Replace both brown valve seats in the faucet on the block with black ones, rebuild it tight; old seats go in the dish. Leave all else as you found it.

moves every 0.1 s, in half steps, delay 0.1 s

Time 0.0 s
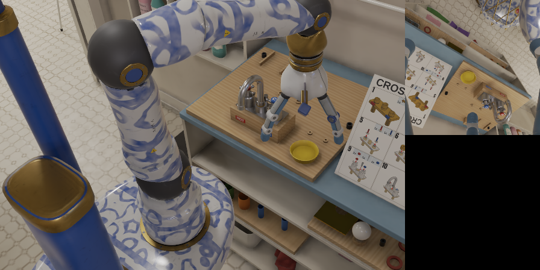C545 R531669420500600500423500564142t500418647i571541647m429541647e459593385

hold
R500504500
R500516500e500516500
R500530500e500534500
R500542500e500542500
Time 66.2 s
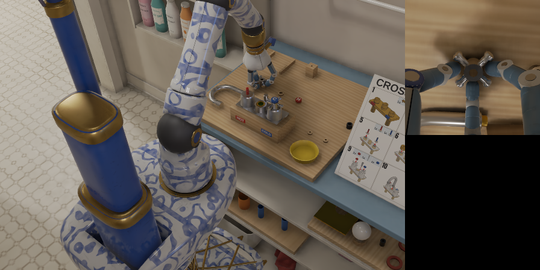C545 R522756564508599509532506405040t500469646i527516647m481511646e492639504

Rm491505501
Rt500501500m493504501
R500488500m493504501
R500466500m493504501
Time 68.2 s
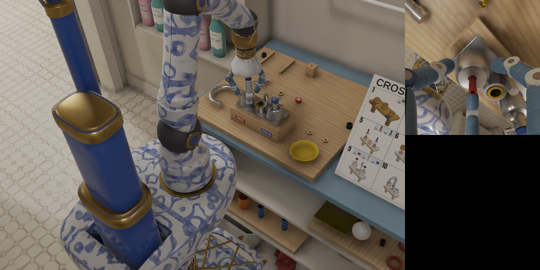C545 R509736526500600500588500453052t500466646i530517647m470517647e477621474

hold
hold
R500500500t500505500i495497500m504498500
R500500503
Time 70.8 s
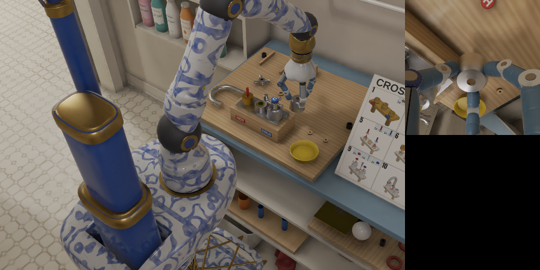C545 R550742516498600499588501453038t500472646i522512646m476515646e501631479

R507554498
R500534500
R500516500
hold
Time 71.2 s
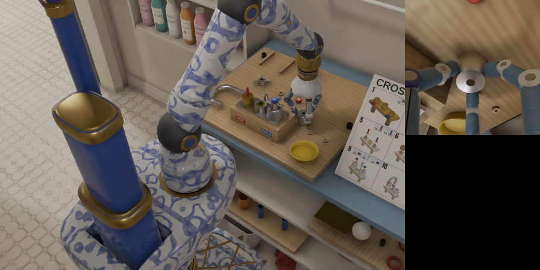C545 R552752516499600500588500453038t500472646i521512646m475514646e505633482

hold
Rt500511497i491495497m511490495
Rt500504499i497498499m504496499
Rt500499500i501500500m500500501
Rt500499500i501501500m499500500
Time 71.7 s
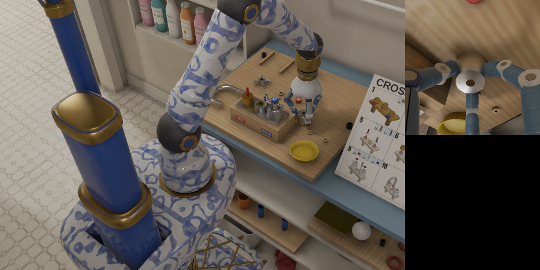C545 R552752516499600500588500453041t500471647i522512646m474515647e505634482

Rt500498500i501501500m499501500
Rt500498500i502501500m498501500
Rt500497500i502501500m498501500
Rt500498500i502501500
Ri504502500
Ri504502501
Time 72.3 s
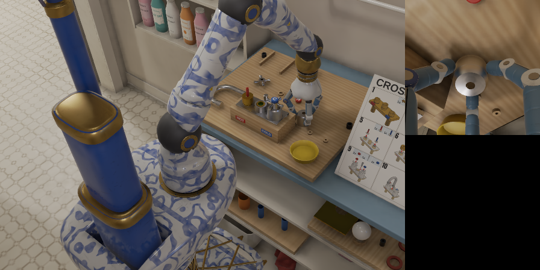C545 R552753516500600500588500453047t500467647i525514646m471516647e505634482

R500494500i503502501
R500472500
R499446501500504500500i501501500
R490414502500518500500
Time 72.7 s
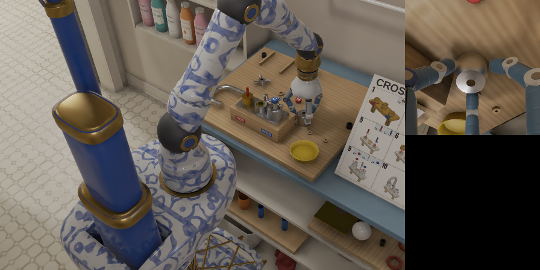C545 R552749516500600500588500453050t500467647i528516647m471516647e502631480

R479396505500536500500
R455398509500560500500
R430414516499580501500
R415438519499590501500
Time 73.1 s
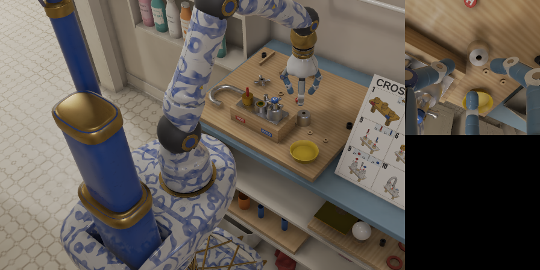C545 R545728517501600500566500425050t500467647i529517647m471516647e486623475

R411460520499592501500
R411480520500592503500
R411496520500592503500
R414516520500592503500
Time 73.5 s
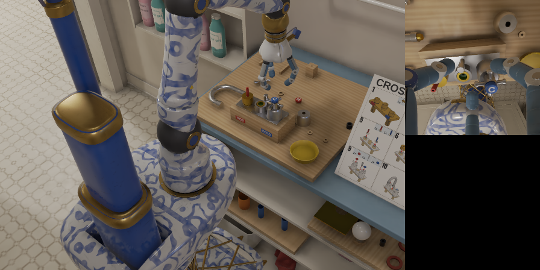C545 R525720522501600500502500400050t500467647i529517647m471516647e474620470

R423530517500586503500
R451530511500558503500
R479524505499528501500e488502519
R490524502499516501500e481504529
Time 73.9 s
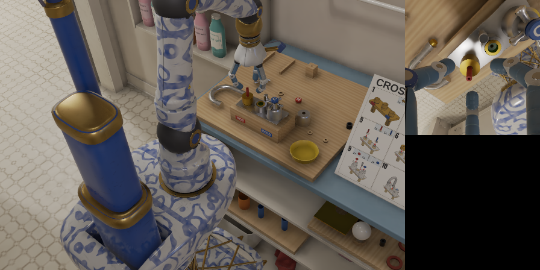C545 R512726525500600500452500412050t500467647i529517647m471516647e471620471

R490524502500514500500e472504534
R493520502501512499500e472504532
R496520501501512499500e478506526
R496522501499512499500e484508526
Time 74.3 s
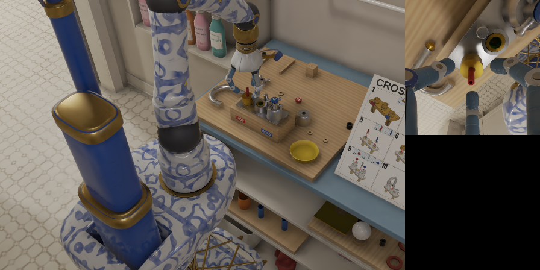C545 R510731525499600500443500418050t500467647i529517647m471516647e465621477

R497528500e488508530
R499528499500502500500e492506528
R501516499
hold
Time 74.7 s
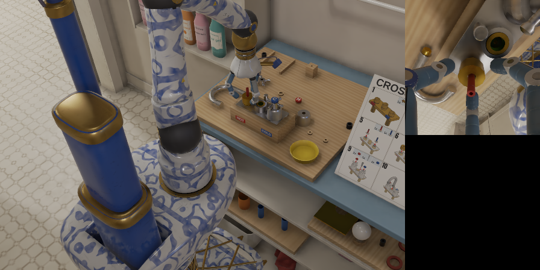C545 R509736525500600499439499421050t500467647i529517646m471516647e463622483

R500500500
hold
Rt500504500i497498500m504498500
Rt500505500i496498500
R500498503501500499500t500505500i496498500m505498500
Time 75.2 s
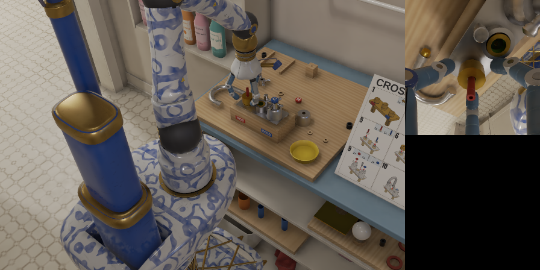C545 R509737525500600500439500421047t500469647i527516646m473515647e463622483

Rt500505500i496498500m504498500
Rt500505500i496497500m504498500
R500500500t500505500i496497500m504497500
R500500500500494500500t500505500i496497500m504497500
